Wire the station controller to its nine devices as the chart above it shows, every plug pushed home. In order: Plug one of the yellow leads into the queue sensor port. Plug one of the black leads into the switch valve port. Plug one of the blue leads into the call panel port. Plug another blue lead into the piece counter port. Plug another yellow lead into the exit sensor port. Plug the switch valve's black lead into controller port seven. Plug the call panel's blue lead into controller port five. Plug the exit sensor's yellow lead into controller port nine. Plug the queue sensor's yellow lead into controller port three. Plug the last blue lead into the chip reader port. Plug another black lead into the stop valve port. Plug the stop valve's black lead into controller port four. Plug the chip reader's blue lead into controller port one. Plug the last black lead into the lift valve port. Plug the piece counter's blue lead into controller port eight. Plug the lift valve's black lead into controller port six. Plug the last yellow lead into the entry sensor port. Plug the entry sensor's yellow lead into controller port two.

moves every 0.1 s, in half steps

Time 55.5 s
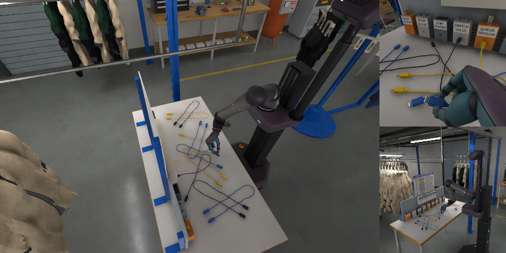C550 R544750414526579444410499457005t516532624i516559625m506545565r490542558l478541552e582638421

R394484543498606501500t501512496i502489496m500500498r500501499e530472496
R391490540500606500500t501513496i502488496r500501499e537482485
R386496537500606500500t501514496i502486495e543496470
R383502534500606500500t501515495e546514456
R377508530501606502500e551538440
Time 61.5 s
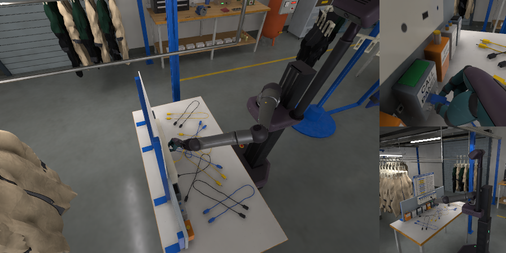C550 R469755420442579480465498594000t516538622i515562625m507545563r490543556l478542551e593686401

R503498514
hold
hold
hold
hold
R501498508t503519493i504475490
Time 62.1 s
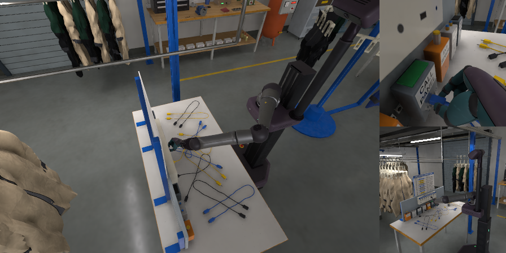C550 R469755420442579479464498593001t516537623i515561625m507545563r490543556l478542551e593684400

R498498507t500501500i500501500
Rt500499500i499503500
R499492504500498500500t500498499i496506500
R511476513500490500500i498505500
R525454523500476500500t501499499i499502500
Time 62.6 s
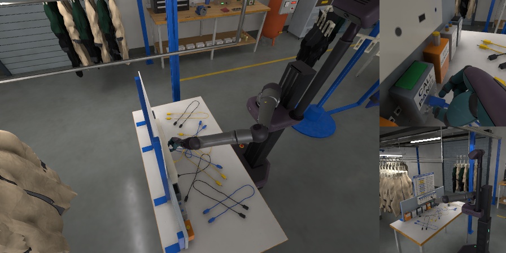C550 R469755421442579479464498593008t516532624i516564625m507545563r490543556l478542551e593683401

R532444531498458501500
R533444535500444500500t500498500m500499502r500499501l500499501
R529450536500434500500t499497501m500499506r500500503l501498503
R524454532500426500500m500499507r500499504l500498505
R520452527498420501500t499498501m500500504r500499503l500499503e375312733
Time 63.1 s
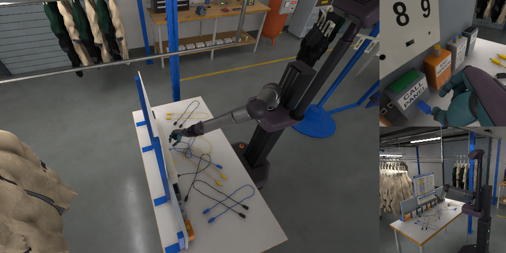C550 R475746428454580461433499575011t516529624i515565625m507544568r490543559l479540554e581646415

R516450522497418503500m500498504r500497504l500500502e390360752
R515454520497418503500m500499504r500498505l501500502e412404753
R514460523496420501500i500501500e429440753
R511466526496428501500l500500502e448470730
R509474526498438501500m500501501r500500502l500500502e464494703
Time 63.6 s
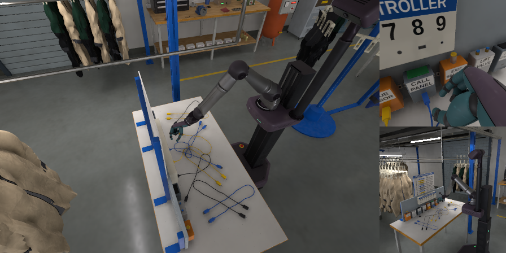C550 R479739431481579442405499531011t515528624i515566625m507542573r490540565l479539557e564626461

R509482526498448501500m500501501r500500501e474512687
R508488525498454501500
R505488528498456501500m499501501l501500501e488532644
R506488530499452503500e491528584
R509494533500446500500m500500501e491522529
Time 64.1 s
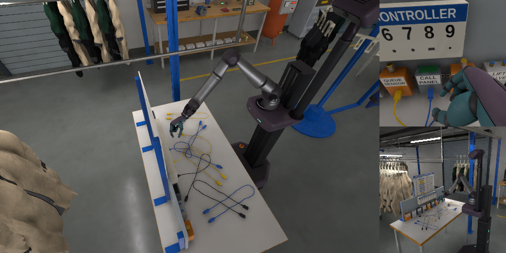C550 R481735435500578438400497497012t515528624i515567625m506544574r490540566l479539559e561629491

R517498532501440497500
R524502534503430497500
R532502538503416497500
R538504544503404497500
R545508550503398497500
